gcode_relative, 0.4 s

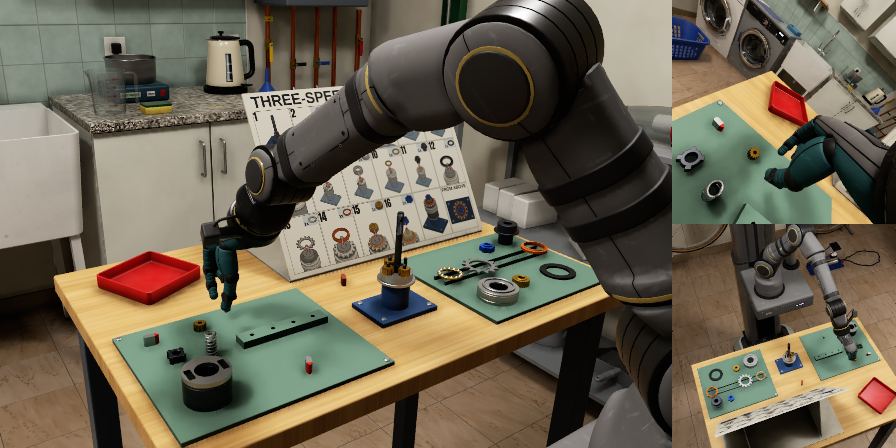R 558 173 43, -1 11 -99, 100 0 -1, 12, tips 13 22 105, 13 57 105, 5 36 62. Base. Camera -116 465 422, 77 -54 -36, -56 -83 3

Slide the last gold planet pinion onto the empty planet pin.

G91 G1 X2.9 Y9.3 Z-6.7 A1.3 B-0.1 C0.0 S12.3
